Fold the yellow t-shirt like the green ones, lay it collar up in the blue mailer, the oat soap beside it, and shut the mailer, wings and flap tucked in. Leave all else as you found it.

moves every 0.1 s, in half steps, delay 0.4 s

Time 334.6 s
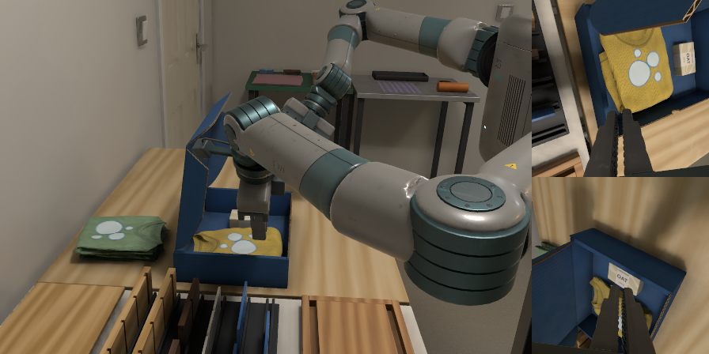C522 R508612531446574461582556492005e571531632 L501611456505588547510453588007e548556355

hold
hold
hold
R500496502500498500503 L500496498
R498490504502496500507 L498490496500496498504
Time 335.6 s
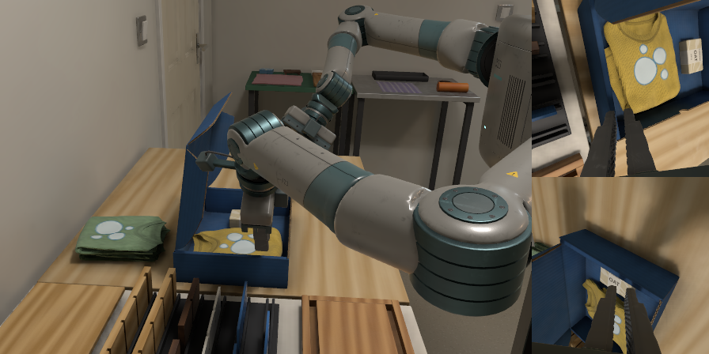C522 R509616531446575461583556494012e571535632 L502615455505588547509453588011e549559355

R465448540508472493509e518454505 L464450470499480490509
R453446545508470495500e512454499 L456448469499478490500
R447442548508468495510e506472498 L448446467499478488509
R443440550508466493500e498494498 L444446466499476488500
R441438552506464494509e487504493 L439444464499476488510
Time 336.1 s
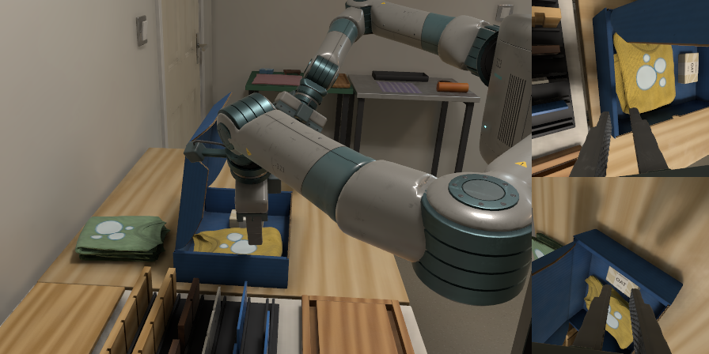C522 R505608537454578456584554507034e576526634 L498607451505588547497453588035e549555354

R441438552506464494500 L439442464497474488500
R441438550506464494500 L439442464497474488500
R442440532508464493500 L439446480497474486500
R445446510508464493500 L438452500499476488500
R445454490508464493500 L439456518499476488500
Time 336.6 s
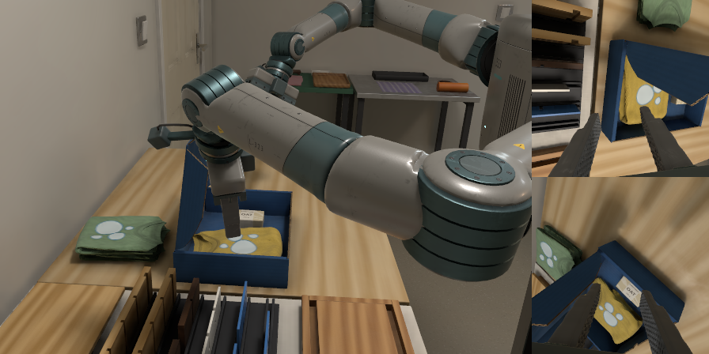C522 R493597547468582452582549529053e577521634 L486596444505588548479454586053e547549355

R445460482508466493500 L440458526499476488500
R444460480508466495500 L440458528499476488500
R448460479508468495500 L442460528497476488500
R462468471506476498500 L460470535497482492500e466474558
R479480461504486498500 L481482541e473482546
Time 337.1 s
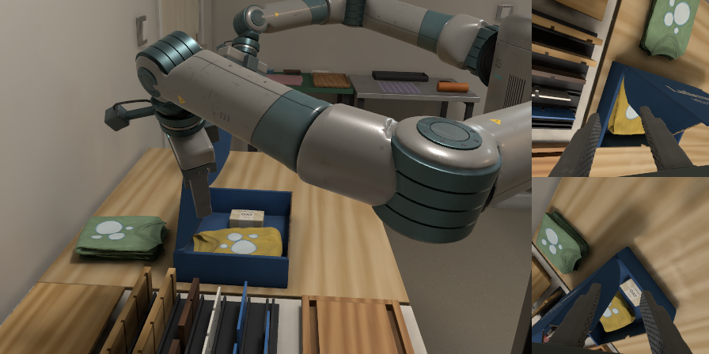C522 R481586552485585450574543551053e568520627 L473586442505588548460458581053e541544362

R495490452 L501492548500496500500e480492533
R502496448e478492467 L509496549e484498525
R503498450 L511498547
R501498456 L511498543
R502498466 L508498536
